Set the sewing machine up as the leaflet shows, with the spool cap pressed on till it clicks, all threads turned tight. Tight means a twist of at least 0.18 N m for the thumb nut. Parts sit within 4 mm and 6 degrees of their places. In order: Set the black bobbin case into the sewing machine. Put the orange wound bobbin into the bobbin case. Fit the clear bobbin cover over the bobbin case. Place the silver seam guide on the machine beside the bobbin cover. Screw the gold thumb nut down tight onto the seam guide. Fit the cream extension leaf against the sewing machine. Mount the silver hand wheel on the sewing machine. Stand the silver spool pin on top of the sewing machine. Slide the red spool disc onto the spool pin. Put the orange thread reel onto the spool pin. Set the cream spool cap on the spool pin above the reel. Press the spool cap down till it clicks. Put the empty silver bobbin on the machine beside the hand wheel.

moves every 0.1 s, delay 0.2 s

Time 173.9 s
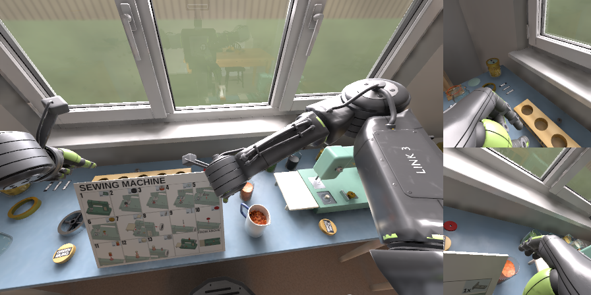C543 R507607324501600507540493592096t515484621i521610622m504610623r487611619l471608600e566536316 L409580320513586549597500476002t515466624i516440625m507457574r490460566l479461559e367559248

R449475512498477500500e479499501
R455478511498480500500
R466483508499485500500
R477487505499489500500
R489493503
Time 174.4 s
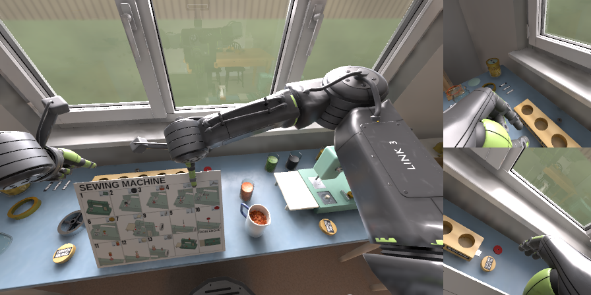C543 R478594331502600501497499600096t515484621i521610622m504610623r487611619l471608600e554532316 L409580320513586549597500476002t515466624i516440625m507457574r490460566l479461559e367559248

hold
R502500499501500501500
R502500499
hold
hold
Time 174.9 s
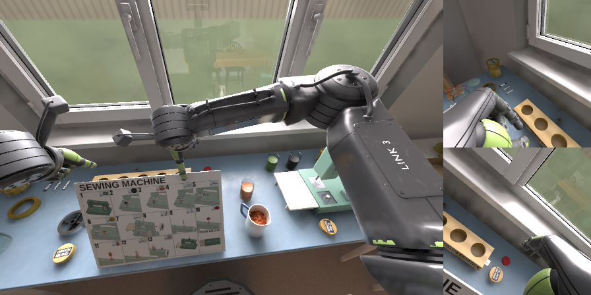C543 R471591332502600501487500599096t515484621i521610622m504610623r487611619l471608600e551532315 L409580320513586549597500476002t515466624i516440625m507457574r490460566l479461559e367559248

hold
hold
R502499500
hold
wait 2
B500502500
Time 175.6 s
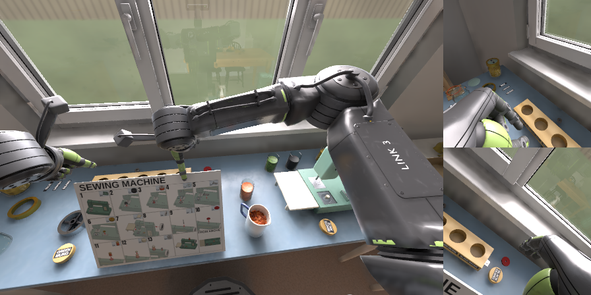C543 R472591333502600501487499599096t515484621i521610622m504610623r487611619l471608600e551532316 L409580320513586549597500476002t515466624i516440625m507457574r490460566l479461559e367559248

B499506500
B498513500
B496520500
B495526500
B494532500
B494537500
